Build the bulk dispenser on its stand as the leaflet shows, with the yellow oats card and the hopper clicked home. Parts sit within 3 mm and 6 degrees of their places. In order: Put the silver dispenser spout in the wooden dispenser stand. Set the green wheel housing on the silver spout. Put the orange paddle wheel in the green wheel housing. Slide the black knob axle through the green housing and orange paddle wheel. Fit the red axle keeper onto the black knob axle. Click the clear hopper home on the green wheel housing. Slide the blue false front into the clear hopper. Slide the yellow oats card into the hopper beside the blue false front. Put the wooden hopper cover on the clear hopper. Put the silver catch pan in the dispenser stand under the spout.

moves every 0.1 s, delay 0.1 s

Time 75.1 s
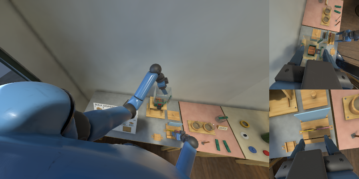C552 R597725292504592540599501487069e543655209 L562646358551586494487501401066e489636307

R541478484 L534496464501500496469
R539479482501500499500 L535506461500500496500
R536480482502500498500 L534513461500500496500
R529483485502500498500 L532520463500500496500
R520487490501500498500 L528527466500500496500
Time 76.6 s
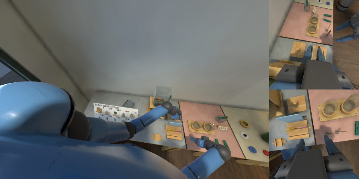C552 R624709280505591542599500487069e550656219 L596693317568573491486501401022e487647282

L502544498499500498500
L502534499
L501519500
hold
hold
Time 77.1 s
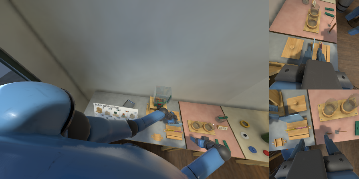C552 R624709280505591541599500487069e549656219 L597714316570571490486500401022e491645284

hold
hold
hold
L499512501499500500500
L498523501
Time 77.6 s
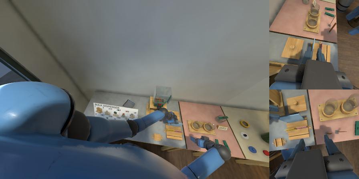C552 R624709280505591542599500487069e550656219 L597715316570571490486500401022e491645284

L498523501
L499517501
L499510501
hold
hold
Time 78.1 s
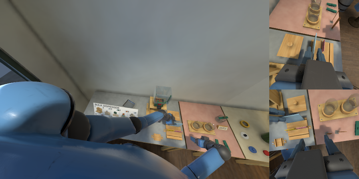C552 R624709280505591541599500487069e549656219 L596724316570570489486499401022e496641288

L499499499500500500478
hold
L500500500
hold
hold
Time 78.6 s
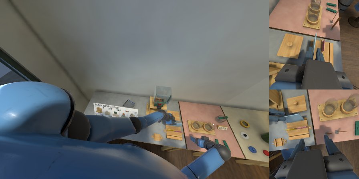C552 R624709280505591542599500487069e550656219 L596724316570570489486499401010e496641288

hold
hold
hold
L500488500
L500474500
L498462500501500500500
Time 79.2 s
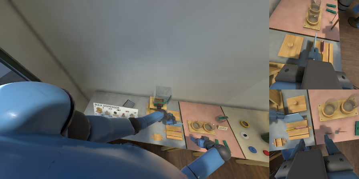C552 R624709280505591541599500487069e549656219 L596721316570571489486499401002e495642287

L496454501502500499500
L492450502503500499500
L490449503503500499500
L488449504503500499500
L486450504504500499500
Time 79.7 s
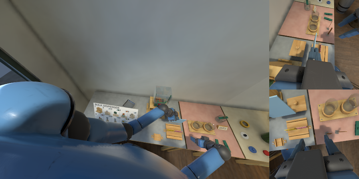C552 R624709280505591542599500487069e550656219 L592695318571571493486504401002e483649281

L484450504504501499500
L482450505504501499500
L480452506504500499500
L479452506504500499500
L478452506505500500500
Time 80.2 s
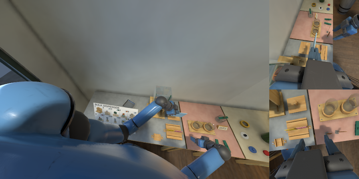C552 R624709280505591542599500487069e550656219 L582668320571570499487512402002e477651279

L478454507505500500500
L477454508505501499500
L476454509506501499500
L475455511506501499500
L473456513507501499500
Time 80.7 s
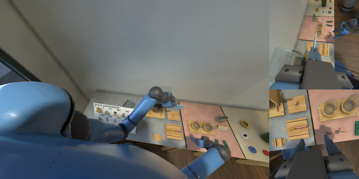C552 R624709280505591542599500487069e550656219 L568642325572569506487522403002e477651281

L472458517508500498500
L473462522509500498500
L479475529510501499500
L485489533509501499500
L492501525506501499500
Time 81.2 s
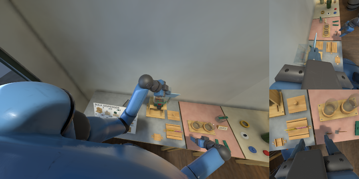C552 R624709280505591542599500487069e550656219 L555624337574565517487538408002e478648289

L498508514503500499500
L500507505
L500502501501500500500
hold
L500499499
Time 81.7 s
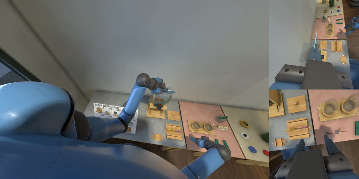C552 R624709280505591542599500487069e550656219 L553626343574564519487542410002e476648290

hold
hold
L500508499
L500515498
L500512498
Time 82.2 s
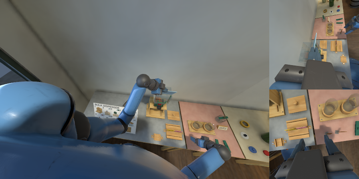C552 R624709280505591541599500487069e550656219 L553629342574564519487542410002e475649289

L499507499
L500503499
L500501499499500500500
L500499502496500501500
L501498506492500501500
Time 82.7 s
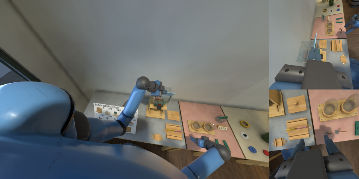C552 R624709280505591542599500487069e550656219 L553632342574564518487541410002e473650287

L501497508491500501500
L501498508491500502500
L501498508491500502500
L501498507491500501500
L501498507491500501500
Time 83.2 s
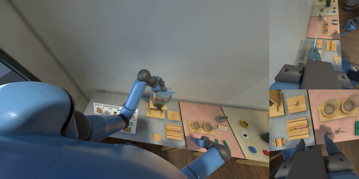C552 R624709280505591541599500487069e550656219 L554631346572569507486524404002e477646295

L501498508491500501500
L501499509491500501500
L501500508491500501500
L501499508491500501500
L501499508492500501500
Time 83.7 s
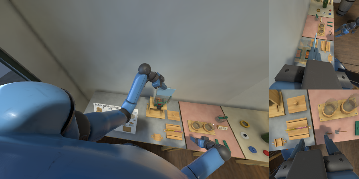C552 R624709280505591542599500487069e550656219 L555630351571570494485507401002e480642303

L501500505495500501500
hold
hold
hold
hold
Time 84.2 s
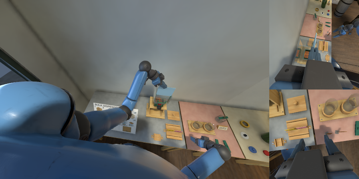C552 R624709280505591542599500487069e550656219 L555630353570571490485500401002e481640306

L500513500
L500526500
L500534500
L500537500
L500535500
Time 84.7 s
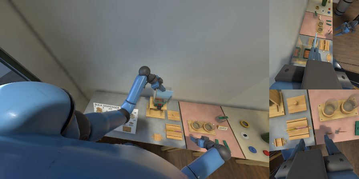C552 R624709280505591541599500487069e550656219 L555642353570571490485500401002e478643302

L500529500
L500520500
L500513499
L500506499
L500501500
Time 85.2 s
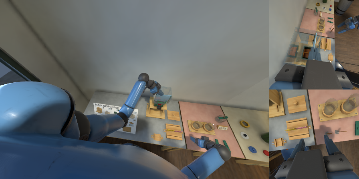C552 R624709280505591542599500487069e550656219 L555654353570571490485500401002e475646297

hold
hold
L500501500500500500511
hold
hold
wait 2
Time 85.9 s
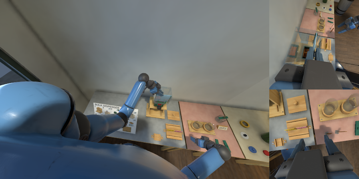C552 R624709280505591542599500487069e550656219 L555655353570571490485500401013e475646297

hold
hold
hold
hold
hold
R489507506499500500500 L500486500
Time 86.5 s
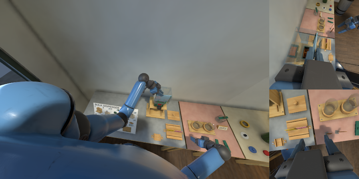C552 R624709280505591542599500487069e550656219 L555655353570571490485500401013e475646297

R476514513498500501500 L497473501500499500540
R467518517 L485473506500494501540
R462521519499500501500 L471480512500489502540
R460521520 L459490515500486502540
R459521519500501500500 L452499517499484502540
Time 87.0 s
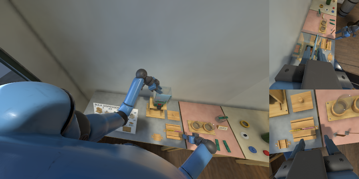C552 R611717287504592539599501487069e545655215 L548644355570572496494500400034e474645299

R459521517501501500500 L449503517499483502540
R462520514502500499500 L449504517499483502540
R469516510502500499500 L449503517500482502534
R477511507502500500500 L450502517500482502500
R488505504 L451502517499482503500
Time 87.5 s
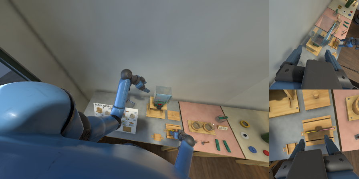C552 R590728296506591540599500486069e544655208 L521645365565574518527500404089e463650294

R496501501501500500500 L452501517499483503500
L460501514500487502500
L471501511500491501500
L484501506500495501500
hold
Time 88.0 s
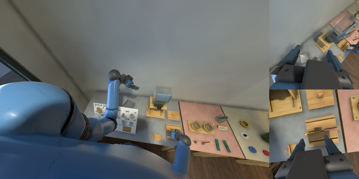C552 R587730297506591542599500486069e544654206 L498646373555576533552500415094e457651292

hold
hold
L500499500
R500501501
R501508504499501500500
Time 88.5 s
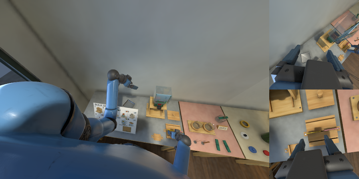C552 R587730297506591542599500486069e544654206 L496646374554577534553500415094e457651292

R501515507
R501518508499500500500
R501518508
R501515507
R501511505
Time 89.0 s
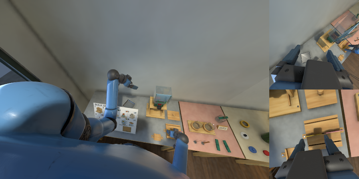C552 R588737300506591540599500485069e547655211 L496646374554577534553500415094e457651292

hold
R500501500
R500500499500500500492
hold
hold
hold
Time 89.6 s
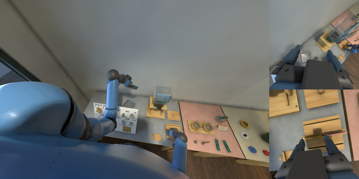C552 R588740301506591540599500485069e548656214 L496646374554577534553500415094e457651292

hold
hold
hold
R500500500500500500497
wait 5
R500501501
hold
hold
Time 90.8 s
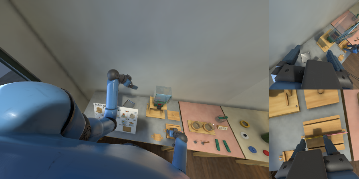C552 R588740302506591540599500485063e549656214 L496646374554577534553500415094e457651292

R500488500
R499475501
R495463506
R490456511
R486454516501499500500
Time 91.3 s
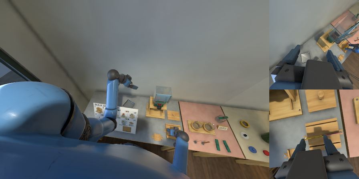C552 R587731303506591540599500485063e547655211 L496646374554577534553500415094e457651292

R483454521
R481454524501500500500
R481455524501500500500
R480455524502500500500
R480455524
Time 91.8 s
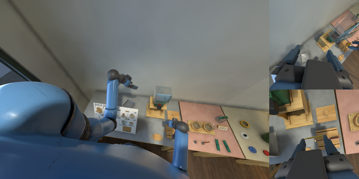C552 R578705314507591542599499486063e550656213 L496646374554577534553500415094e457651292

R480455524501500500500
R480455524501500500500
R481455523502500500500
R482455523
R482455524501500500500
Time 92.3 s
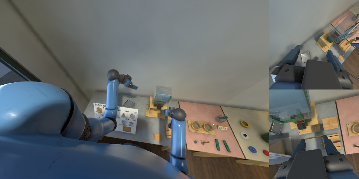C552 R567680327507589544599499485063e553656227 L496646374554577534553500415094e457651292

R482456524501500500500
R483459523502500500500
R485466520
R491482515
R497496511
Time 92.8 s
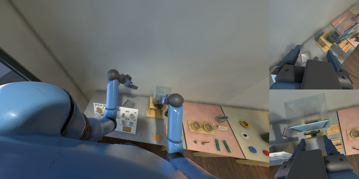C552 R557657339508588547599499485063e553652247 L496646374554577534553500415094e457651292

R499501506
hold
hold
hold
hold
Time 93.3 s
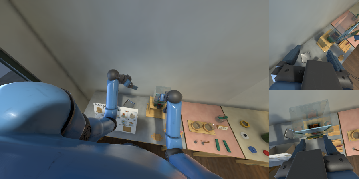C552 R556656343507588547599499485063e552651250 L496646374554577534553500415094e457651292

R501502502
R502505503
R502506502500499500500
R501507501
R500504500
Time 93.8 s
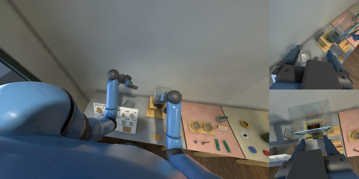C552 R557659343507588547599499486063e553651250 L496646374554577534553500415094e457651292

hold
hold
hold
R500506500
R500511500
R500512500500500501500
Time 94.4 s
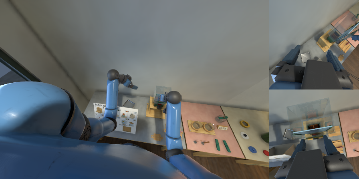C552 R557660344507588547599499486063e553651249 L496646374554577534553500415094e457651292

R500511500
R500510499
R500507499
R500504500
hold
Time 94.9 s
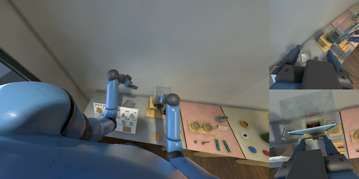C552 R557666344506588547599500486063e553652246 L496646374554577534553500415094e457651292

hold
R500500500499500500509
hold
R500500500500500500500
hold
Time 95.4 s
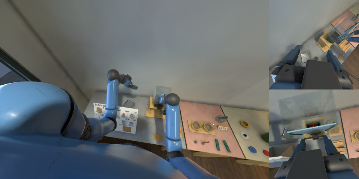C552 R557666344506589546599500486066e553652246 L496646374554577534553500415094e457651292

hold
hold
hold
hold
R499495486500500500480
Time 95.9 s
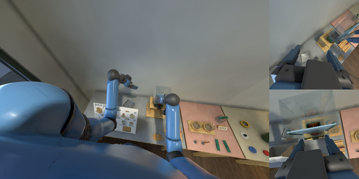C552 R557666344506588546599500486072e553652246 L496646374554577534553500415094e457651292

R500494473499501500500
R513509474499504499500
R528527481500507498500
R535537489502508498500
R537540495503509497500
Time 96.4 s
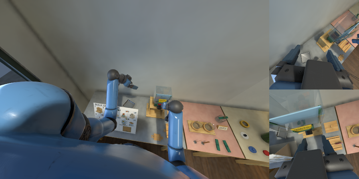C552 R565673333511588545598498479052e553655236 L496646374554577534553500415094e457651292

R536542500504509497500
R535542503505509497500
R534542504505509496500
R533541506506509496500
R532542508506509497500
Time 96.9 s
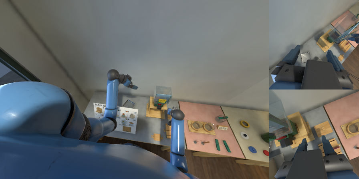C552 R584696334524584549593495463052e554656227 L496646374554577534553500415094e457651292

R532543511507509498500
R531542514507509498500
R530542516507510497500
R528542517507509497500
R526540518507508498500 L500500500
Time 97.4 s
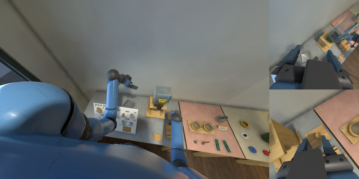C552 R601720340537576554584497446052e556655234 L496646374554577534553500415094e457651292

R522534516506507499500
R516526513504506499500
R509514508
R502504503501501500500
R500499500501500500500
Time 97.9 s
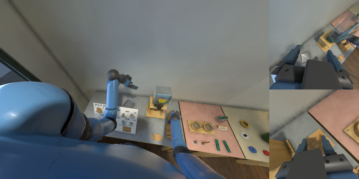C552 R610735347544571555578500438052e562650250 L496646374554577534553500415094e457651292

hold
hold
hold
hold
R500503500 L500502500
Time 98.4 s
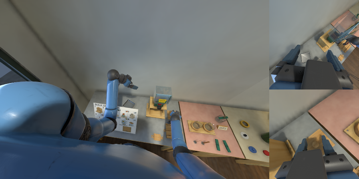C552 R610734347544571556578500438052e563650250 L496646374554577534553500415094e457651292

R499509500e500509500 L500508500e500509500
R499515500e499518499 L500515499e500517501
R500517500e499520498 L500518500e500519501
R500513500e500515499 L500513500e500514501
R500506500e500507500 L500506500
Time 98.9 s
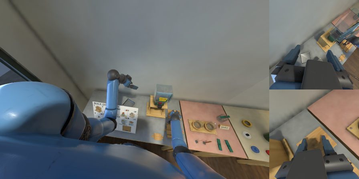C552 R610734347544571556578500438052e563650250 L496646374554577534553500415094e457650292

R500501500
hold
hold
hold
R500503500
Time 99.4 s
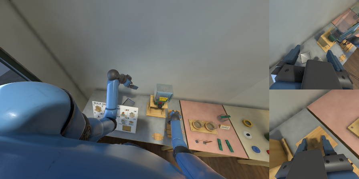C552 R610734347544570556579500438052e563650250 L496646374554577534553500415094e457651292

R500506500
R500507500499500500500
R500506500
R499503500
hold
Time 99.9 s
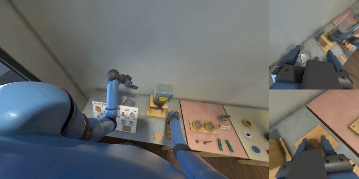C552 R610737347544571555579500438052e563649253 L496646374554577534553500415094e457651292

hold
R500500499500500500470
hold
hold
hold
hold
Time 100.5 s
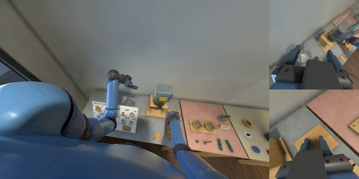C552 R610738347544571555579500438031e563649253 L496646374554577534553500415094e457651292

hold
hold
R500500500500500500493
R500500500500500500504
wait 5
R501485500501500499500
R501468501501499499500
R501455501502498499500
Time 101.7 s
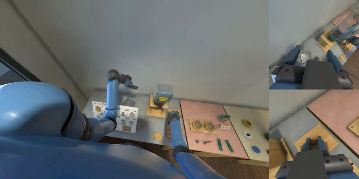C552 R610733347544570556579499438027e562650250 L496646373554577534553500415094e457651291

R502448500503498499500
R502446500503499498500
R502446502502499498500
R502447502502499499500
R502446502502499499500
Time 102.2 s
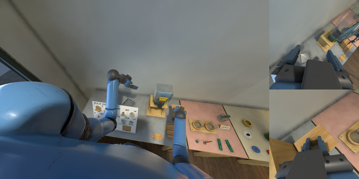C552 R611705347544567560581500441027e559654238 L496646374554577534553500415094e457651292

R500447499502499498500
R498447497502499498500
R496446496
R495446496502500499500
R493447497
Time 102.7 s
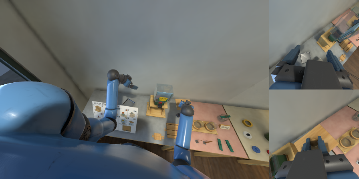C552 R610676346544565562582500442027e558655236 L496646374554577534553500415094e457651292

R492448498501500498500
R490448499
R487449499
R482450501501501500500
R478452504
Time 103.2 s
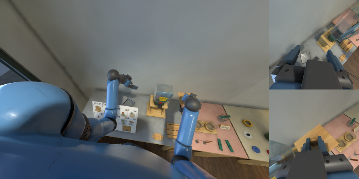C552 R604647344545563563582500442027e558653241 L496646374554577534553500415094e457651292

R472457508500501500500
R466464513499501501500
R460475518498501501500
R455486521498501502500
R453496522498501503500
